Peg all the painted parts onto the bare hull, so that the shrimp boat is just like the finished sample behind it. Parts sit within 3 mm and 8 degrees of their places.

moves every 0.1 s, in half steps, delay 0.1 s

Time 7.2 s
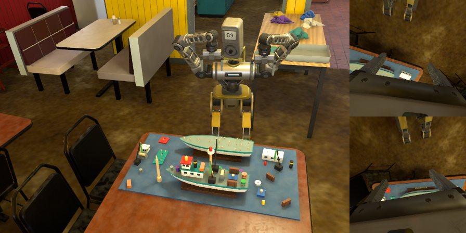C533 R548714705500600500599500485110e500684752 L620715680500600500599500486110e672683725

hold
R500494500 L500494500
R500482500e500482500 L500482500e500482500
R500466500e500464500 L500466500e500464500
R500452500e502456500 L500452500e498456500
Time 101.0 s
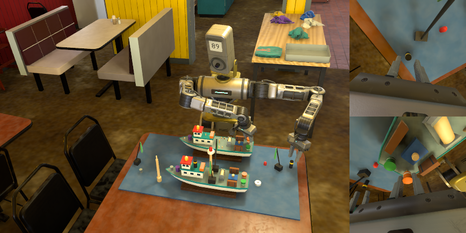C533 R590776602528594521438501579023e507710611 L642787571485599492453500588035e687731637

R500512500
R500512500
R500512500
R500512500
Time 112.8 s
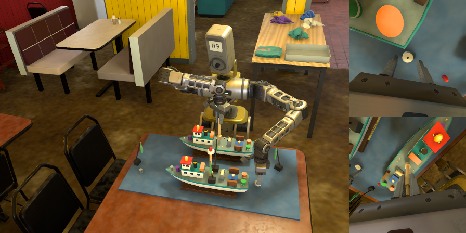C533 R548748607500600500438500579011e480684629 L590794543500600500514500599050e645720586

R500512500
R500512500
R500512500
R500510500
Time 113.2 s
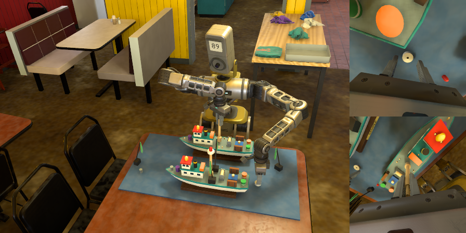C533 R548750607500600500438500579011e480685628 L590794543500600500514500599050e645720586

R500510500
R500512500
R500512500
R500510500
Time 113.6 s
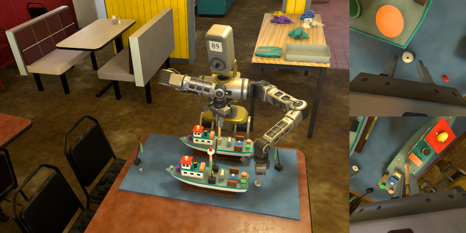C533 R548752607500600500438500579011e480685628 L590794543500600500514500599050e645720586

R500506500
hold
hold
R498502500500500500516 L500516500
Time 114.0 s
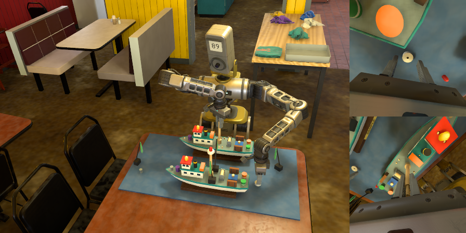C533 R549754607500600500438500579011e481686627 L590794543500600500514500599050e645720586

L500530500500498500500
L500536502
L500530500
L502520500
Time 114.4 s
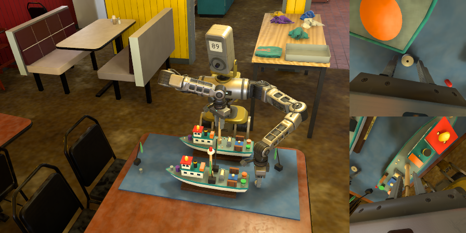C533 R548754607500600500438500579027e480686627 L590800543500600500514500599050e644723586

hold
L500500500
hold
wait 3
R500500500500500500503 L500500500500500500460
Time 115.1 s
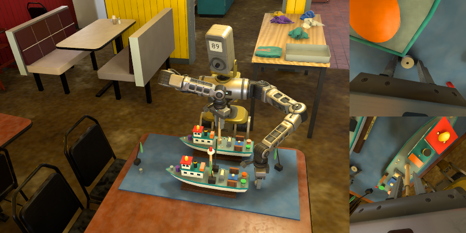C533 R548754607500600500438500579027e480686627 L590801543500600500514500599050e644724585

L500500500500500500460
L500500500500500500460
L500500500500500500490
L500498500500500500490
R500478500 L498480502500500500490
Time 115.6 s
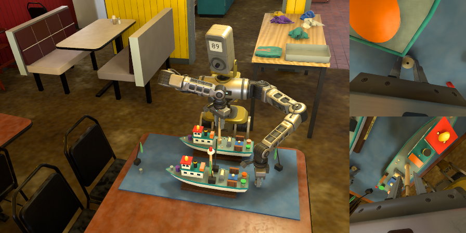C533 R548754607500600500438500579030e480686627 L590801543500600500514500599029e644724585

R500442500 L495448508
R496412500 L484426523500502498500
R488398499500502500500 L473420540500504498500e505456508
R469402494500508500500 L464424553500504500500
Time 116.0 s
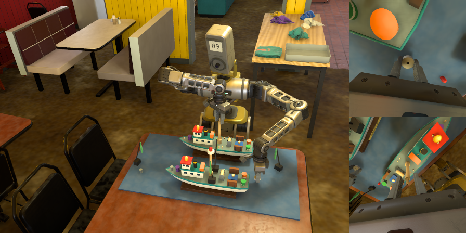C533 R548743607500600500438500579030e480682630 L589792545500600500514500599029e645720586

R445412492500516500500 L459428561
R423438490500522500500 L457432566502504500500
R405468485500526500500 L455434566
R394496484500528502500 L455436566502504500500
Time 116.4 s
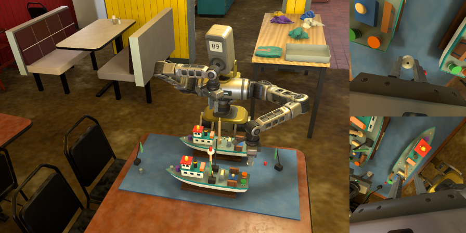C533 R539726606500600500445501583030e473678639 L582778556500600500516500599029e645711588

R392514484500530502500 L457436566500506500500
R392522484500532500500 L457434566
R392524484500532500500 L455434564502504500500e470456502
R394526484500532502500 L455434564502506500500e466454505
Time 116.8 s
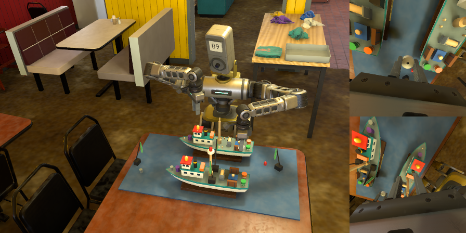C533 R514726602501600500467501594030e459684647 L571762572500600499520501598029e641704588

R396526484500532502500 L457434566e464456507
R394526484500534500500 L457434566500504500500e462458507
R392524484500534500500 L455434566500504500500e459456509
R394524484500534502500 L455436566502504500500e455456512
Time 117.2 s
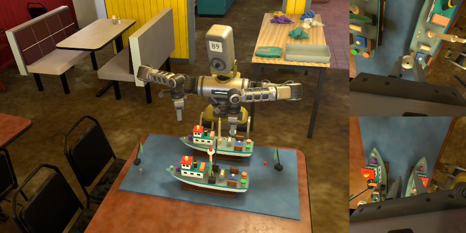C533 R491732599500600500491500600030e448691656 L562747586500600500523500597029e634694590

R396526484500532502500 L457436564502504500500
R394526484500532500500 L457450562500504500500
R392526484500530500500 L459474561
R394524484500530502500e489516515 L469500544500502502500
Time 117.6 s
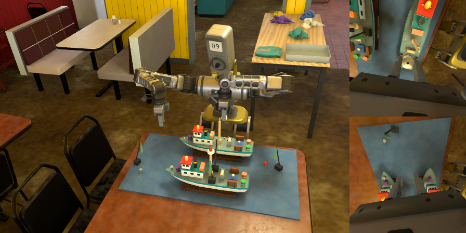C533 R468737596501600500516500599030e442697662 L552734601501600500526500596029e623685593

R396526484500528502500e493512509 L487522519
R400532484498526502500 L498526504
R405544485498524502500 L500514500502500500500
R427554490500518500500
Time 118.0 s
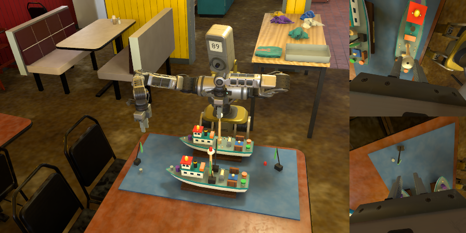C533 R448742593500600500534500594030e440701663 L548736607500600500527500596029e619684593

R461560495500510500500
R488546497
hold
hold
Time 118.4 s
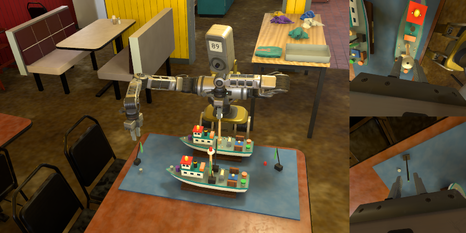C533 R435755591500600500545499589030e439706663 L548737607500600500527499596029e619684592

hold
R500500500
L500502500
L502504500
L502506500
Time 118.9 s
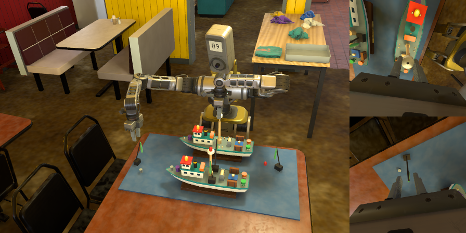C533 R435755591500600500545500589030e439706663 L548737607500600500527500596029e619684592

L500510500
L500512500
L500512500
L500510500
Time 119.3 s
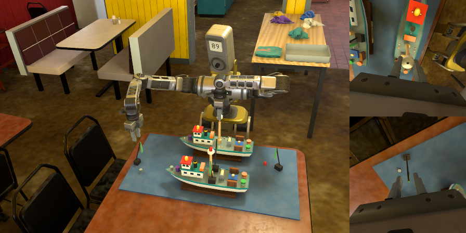C533 R435755591500600500545500589030e439706663 L549739607500600501527499596029e619685592

L500510500
L500512500
L500512500
L500512500
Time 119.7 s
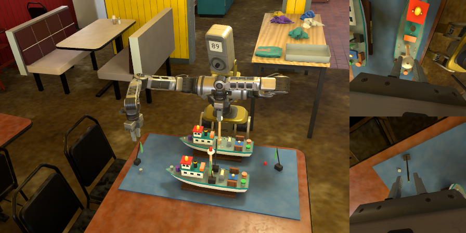C533 R435755591500600500545500589030e439706663 L549742607500600500527500596029e619686591

L500512500
L500512500
L500510500
hold
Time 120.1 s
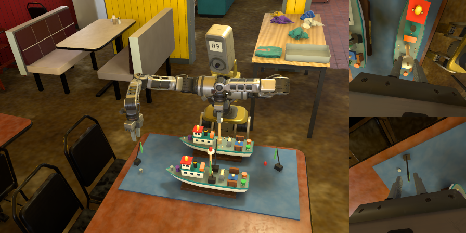C533 R435755591500600500545500589030e439706663 L549744607500600500527500596029e619687591

hold
L500500500
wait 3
R500538498500506500500 L500500500500500500518
R502576498500510500500
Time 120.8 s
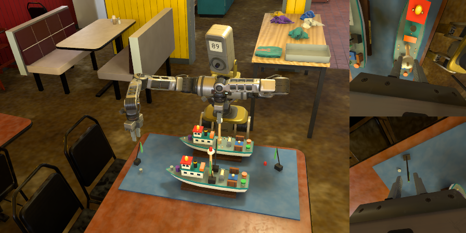C533 R435755591500600500545500589030e439706663 L549744607500600500527500596029e619687590

R500592498
R500584500
R500562500
R500536500
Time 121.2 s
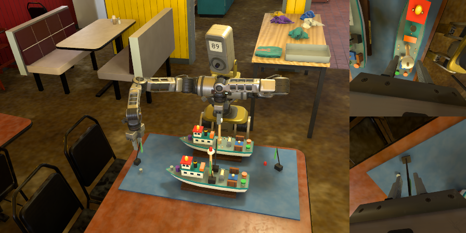C533 R435772591500600500549500587030e437712663 L549745607500600500527500596047e619687590

R502516500
hold
hold
hold
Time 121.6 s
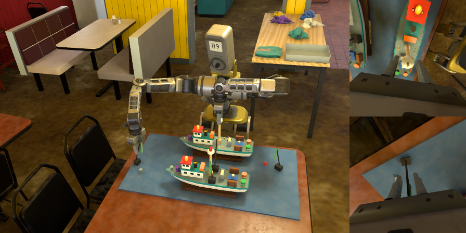C533 R435778591500600500549500587030e437714663 L549744607500600500527500596047e619687591

R500498500500500500470
hold
hold
hold
